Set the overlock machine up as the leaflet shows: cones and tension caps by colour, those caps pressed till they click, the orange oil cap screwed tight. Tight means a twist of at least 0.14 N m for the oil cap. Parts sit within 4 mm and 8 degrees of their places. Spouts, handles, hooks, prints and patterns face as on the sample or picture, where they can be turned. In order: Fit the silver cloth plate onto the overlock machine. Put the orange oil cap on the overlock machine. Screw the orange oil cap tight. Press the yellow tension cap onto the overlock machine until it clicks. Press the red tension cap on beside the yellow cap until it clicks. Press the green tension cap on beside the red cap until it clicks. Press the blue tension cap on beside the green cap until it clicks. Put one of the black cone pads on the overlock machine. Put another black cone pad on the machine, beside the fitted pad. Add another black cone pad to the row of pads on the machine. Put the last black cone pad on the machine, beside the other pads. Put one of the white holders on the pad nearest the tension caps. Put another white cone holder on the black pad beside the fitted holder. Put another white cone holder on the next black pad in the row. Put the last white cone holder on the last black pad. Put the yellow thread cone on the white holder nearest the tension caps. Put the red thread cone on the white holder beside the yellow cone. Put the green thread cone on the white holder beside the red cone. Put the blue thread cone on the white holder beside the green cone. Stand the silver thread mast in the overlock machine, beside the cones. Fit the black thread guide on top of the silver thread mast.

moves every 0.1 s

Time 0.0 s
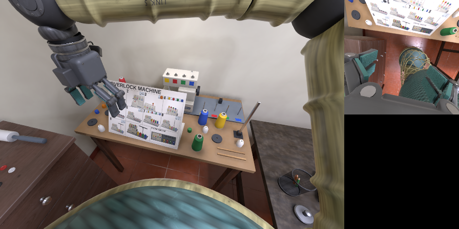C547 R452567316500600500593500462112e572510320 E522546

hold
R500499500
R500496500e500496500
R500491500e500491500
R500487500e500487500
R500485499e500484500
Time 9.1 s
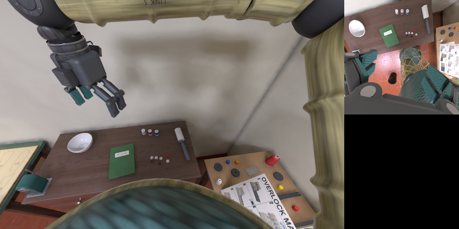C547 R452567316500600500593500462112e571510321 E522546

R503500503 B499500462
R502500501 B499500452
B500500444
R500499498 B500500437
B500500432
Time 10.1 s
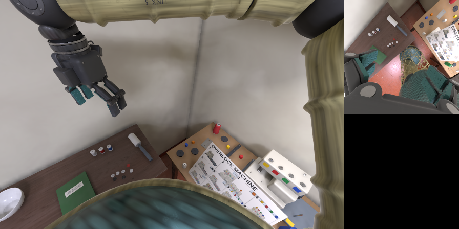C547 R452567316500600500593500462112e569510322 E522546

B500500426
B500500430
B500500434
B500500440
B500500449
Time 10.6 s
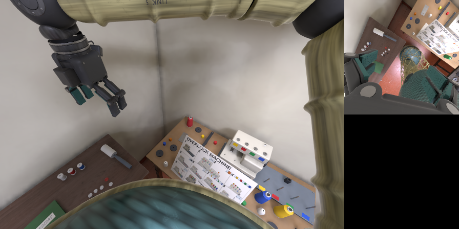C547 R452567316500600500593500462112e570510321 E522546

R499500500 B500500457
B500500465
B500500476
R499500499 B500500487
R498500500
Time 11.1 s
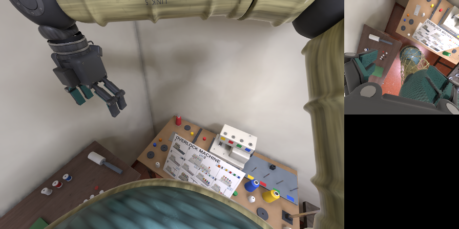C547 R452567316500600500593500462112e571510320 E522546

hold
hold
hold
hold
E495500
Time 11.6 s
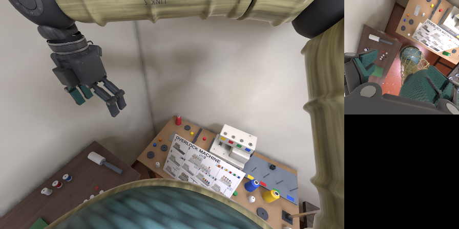C547 R451567316500600500593500462112e571510320 E522546

E473500
E442499
E411499
E393499
E395499
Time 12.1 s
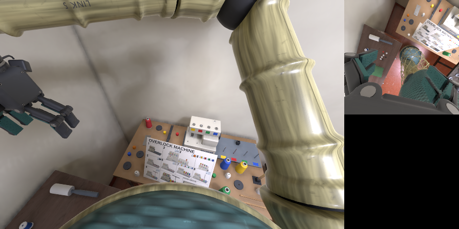C547 R422567291500600500600500500112e532510339 E500546

E416499
hold
hold
hold
hold
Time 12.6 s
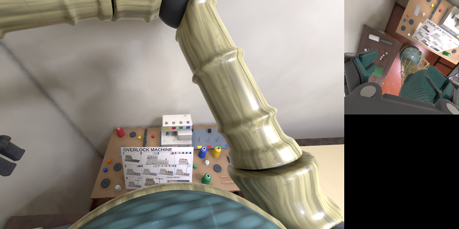C547 R410567270500600500597500522112e506510343 E487546

hold
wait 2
R499510506500503500500
R498521513500506500500
R498532520500509500500
R497539526500512500500
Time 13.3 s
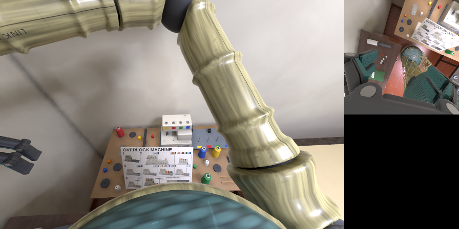C547 R409578277500600500599500512112e507513345 E487546

R496543528500513500500
R496545529500513500500
R496546529500514500500
R496546529500514501500
R497546529501513501500
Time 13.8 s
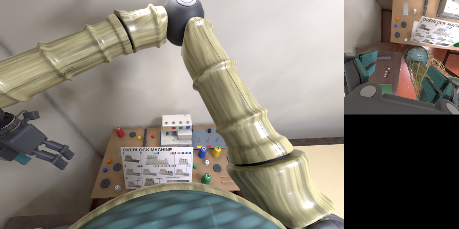C547 R407603293500600499599500486112e509523352 E487546

R497545529501513500500
R496544529500514500500
R496546529500514501500
R497546529501513501500
R497545529501513500500
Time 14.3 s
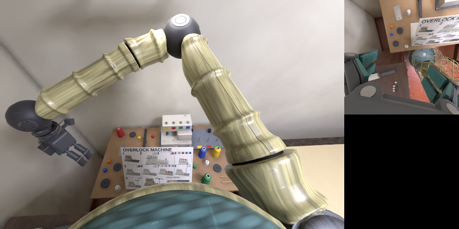C547 R405629309500600500592500461112e509534357 E487546

R496545529500513500500
R496545529500513501500
R496545529501514500500
R496545529501514500500
R496545528501513501500
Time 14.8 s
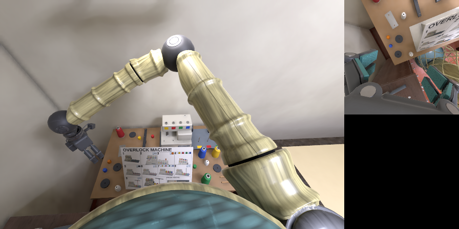C547 R403655326500600500578499438112e507547361 E487546

R496546529501513501500
R496545529500513501500
R496545529500514500500
R496546529501514500500
R496546528501513501500
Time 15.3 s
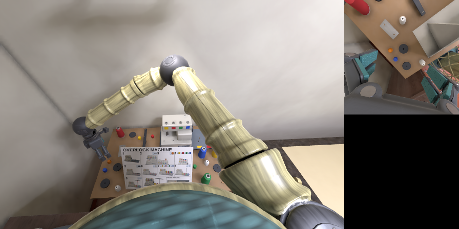C547 R401680342500600500560500420112e504564364 E487546

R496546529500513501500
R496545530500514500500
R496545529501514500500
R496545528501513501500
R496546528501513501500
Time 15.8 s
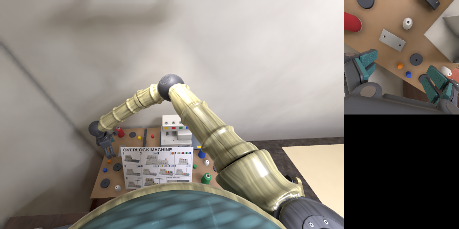C547 R399706358500600499537499407112e501583363 E487546

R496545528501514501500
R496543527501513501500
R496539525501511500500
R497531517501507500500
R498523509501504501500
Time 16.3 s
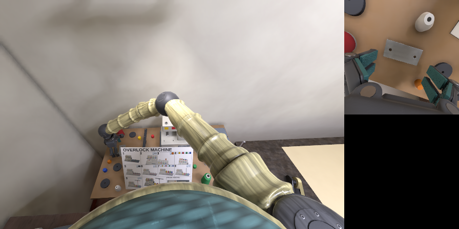C547 R397727370501600499518499402112e497602359 E487546

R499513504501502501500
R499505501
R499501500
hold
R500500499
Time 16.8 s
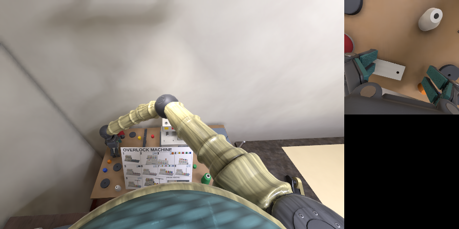C547 R397730371500600500517500401112e496605358 E487546

hold
hold
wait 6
R494494503
R486489506
R478489510
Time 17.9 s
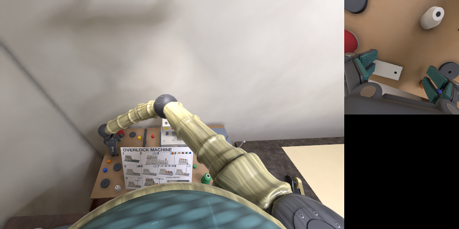C547 R394728372500600500517500402112e494605357 E487546

R473493513
R472501513
R474509513
R480512510
R486509506
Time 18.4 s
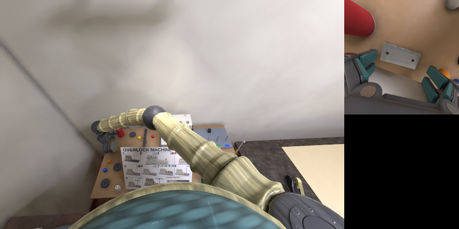C547 R380729378500600499517499402112e481614347 E487546

R492505503
R497502502
hold
hold
hold
R500500500
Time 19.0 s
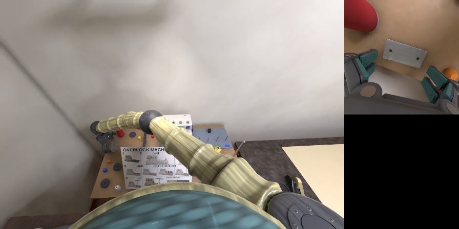C547 R378731379500600500517500402112e478617344 E487546

hold
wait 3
R501505500499500501500
R501510500
R501512500500500501500
R500511499
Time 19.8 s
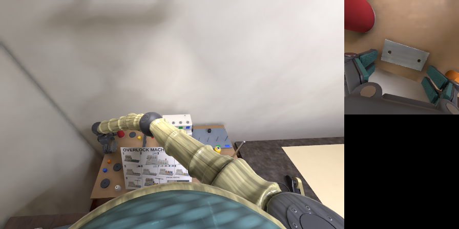C547 R378734379499600499517500402112e478620342 E487546

R500507500
R500504500
hold
hold
R500499500500500500474
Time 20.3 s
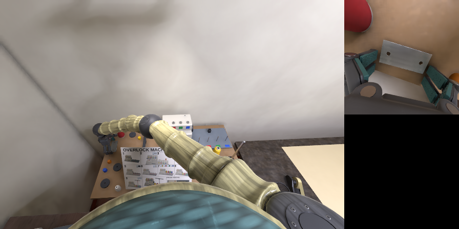C547 R378736379499600500517500402112e478621341 E487546

hold
hold
hold
R500503499
hold
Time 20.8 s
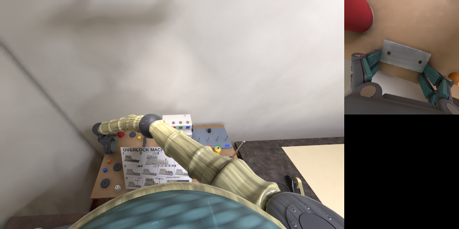C547 R378735380499600500517500402099e478621342 E487546

hold
R500494499
R502483499500498501500
R508469500500494500500
R515459499499490500500e522462528
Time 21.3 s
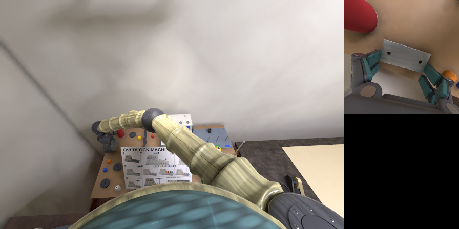C547 R380729379498600500521501402099e482614347 E487546

R520453499499487500500e528456530
R525453499499486499500e531457528
R530456498499485499500e535459526
R535459498499485499500e539461524
R541464497500485499500e542464522
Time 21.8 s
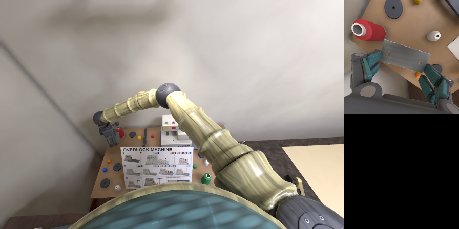C547 R395705378498600500546501411099e501590363 E487546

R545469497500485499500
R547475497499486499500
R548477497499486499500
R549478497499486499500
R550478497499486499500
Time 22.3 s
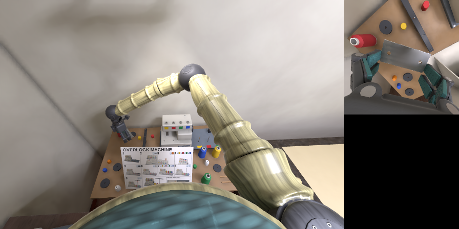C547 R420691377498600500568501427099e526574372 E487546

R550479496500486499500
R549479496500486499500
R550480497500486499500
R551480497499486499500
R550481497499486499500
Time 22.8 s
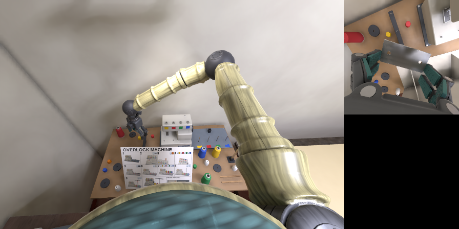C547 R447680375499600500585501448099e553562374 E487546

R550482497500486499500
R551486497500485499500
R552491497500485499500
R552501497500484499500
R549512497500483499500
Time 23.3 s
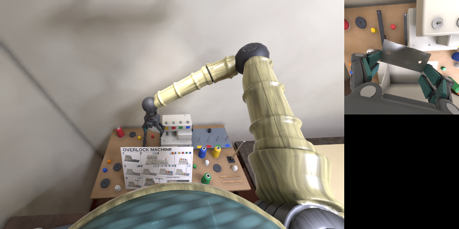C547 R475675373499600500597501474099e579556371 E487546

R542527497500484499500
R533537498501485499500
R526540498501486499500
R519538499500488499500
R512531499500492500500
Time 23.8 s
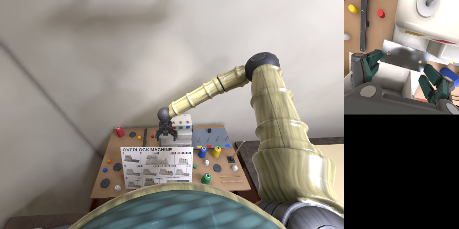C547 R493694372500600499600500502099e590565369 E487546

R505522499
R502512500501499500500
R500505500
hold
hold
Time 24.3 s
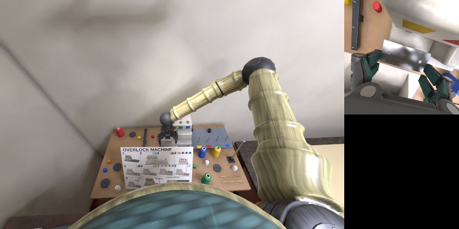C547 R494701372500600500600500506099e589568370 E487546

hold
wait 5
R501504502
R502510504
R503515505
R503516506
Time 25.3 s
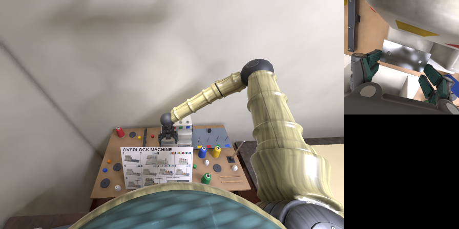C547 R495705373500600500600500506099e588571370 E487546

R501513504
R500509501
R500507500
R500506500
R500506500e500508500
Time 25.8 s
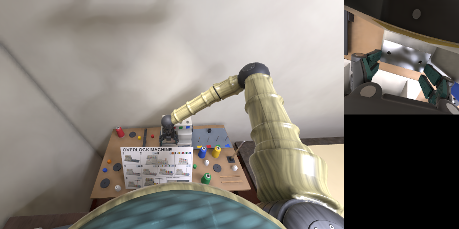C547 R496711374500600500600500506099e587574371 E487546

R500506499
R500507499
R499505500
R499503500
hold
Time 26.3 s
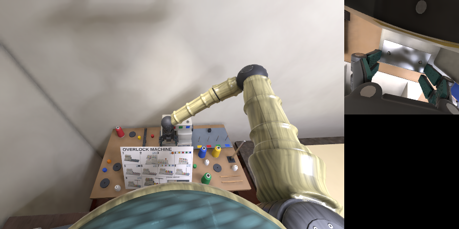C547 R496713374500600500600500505099e587576371 E487546

hold
R500501499500500500510
R500501499500500500507
hold
R500500500
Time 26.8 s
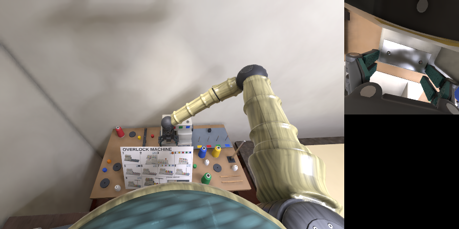C547 R496713374500600500600500505106e587576371 E487546

R500498500
R500488500
R499476500500501500500
R496464501500502500500
R493455502500502500495
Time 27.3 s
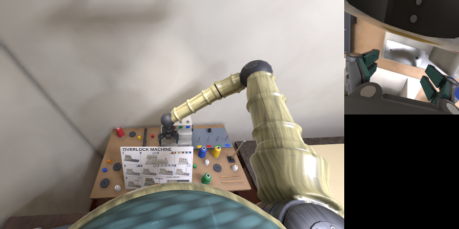C547 R495703375500600500600500504106e589570370 E487546

R487452503500503500500e503473496
R481451504500504500490e498474497
R475454506499503499500e488477500
R468458507499503499489
R459468507500504500500
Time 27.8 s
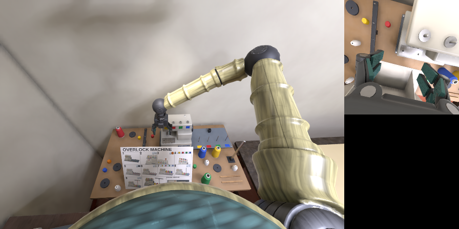C547 R483678377500600500600500498086e585556369 E487546

R453478507500504500487
R449489506500504500500
R447499504500504500487
R446506500500503500500
R448510497500503501488
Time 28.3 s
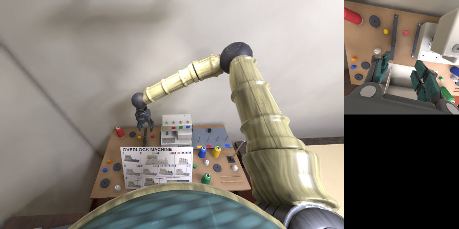C547 R456673380501600499600499491061e560556373 E487546

R449514495501503501500
R450517492501503501500
R450518489501504501500
R451519486500504500500
R453521483500503500500
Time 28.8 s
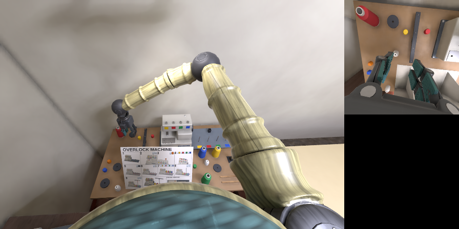C547 R428682375501600499599499484050e533566372 E487546

R456524481501503501500
R459527480501503501500
R461530479501503501500
R464533477501503501500
R466534477500504500500
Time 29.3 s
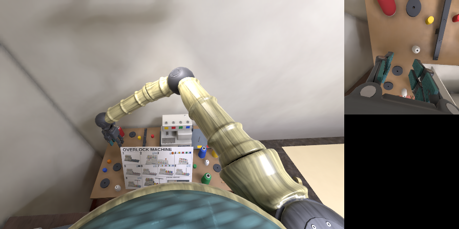C547 R406698363500600500598500478050e509579367 E487546

R468536476500504500500
R470536476501503501500
R472534476501503501500
R475530478
R482525484501502501500
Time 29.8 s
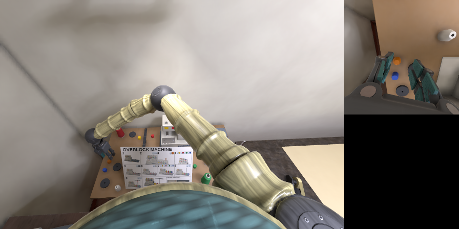C547 R389716351501600500596499472050e491595357 E487546

R490519491
R497512496
R500506498
hold
hold
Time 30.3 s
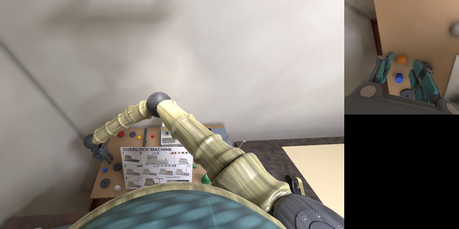C547 R387722348500600500596500471050e488599355 E487546

R500500500
hold
hold
R500507501
R500514501
R500517501
